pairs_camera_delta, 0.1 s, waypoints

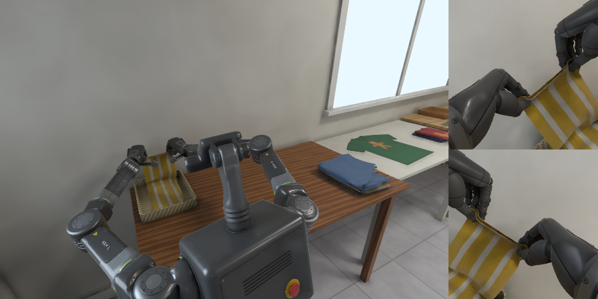R -288 10 1204, -48 39 79, -49 -86 13, 0, tips 15 41 123, 22 51 126, 3 48 125, -13 47 121, -28 49 110. L -404 38 1156, -7 30 95, 12 95 -29, 0, tips 16 -38 124, 21 -51 126, 5 -47 124, -13 -47 122, -27 -49 110. Base. Camera 701, -5 -91 -41

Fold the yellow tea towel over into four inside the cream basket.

R: position x=+16 y=+37 z=-14 rotation rx=-2.6 ry=+0.5 rz=-1.8 grip=+1 thumb thumb_x=+6 thumb_y=+39 thumb_z=-24 index index_x=-4 index_y=-23 index_z=-13 middle middle_x=+2 middle_y=-12 middle_z=-8 ring ring_x=+0 ring_y=+0 ring_z=+0 little little_x=+0 little_y=+1 little_z=+0 | L: position x=+15 y=+36 z=-15 rotation rx=+0.2 ry=+0.1 rz=+0.2 grip=+1 thumb thumb_x=+5 thumb_y=-41 thumb_z=-24 index index_x=-3 index_y=+27 index_z=-14 middle middle_x=+0 middle_y=+10 middle_z=-6 ring ring_x=+0 ring_y=+0 ring_z=+0 little little_x=+0 little_y=+0 little_z=+0 | base forward=+0 left=+0 turn_left=+0.0
